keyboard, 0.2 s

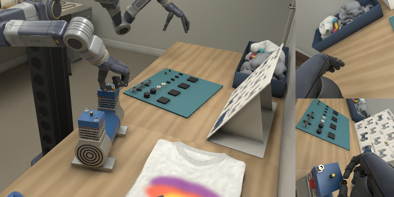R -87 449 848, 0 100 1, 81 0 59, 5, tips 18 33 105, 20 60 108, 7 45 69, -10 41 63, -22 40 57. L 170 451 1583, 0 100 0, -99 0 15, 96, tips 15 12 123, 21 -106 124, 4 -106 125, -13 -107 122, -28 -104 102. Base. Camera 1425, 2 49 87, 100 -5 0

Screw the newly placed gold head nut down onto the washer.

R> x3 thumb -6 1 0 index 4 -3 0
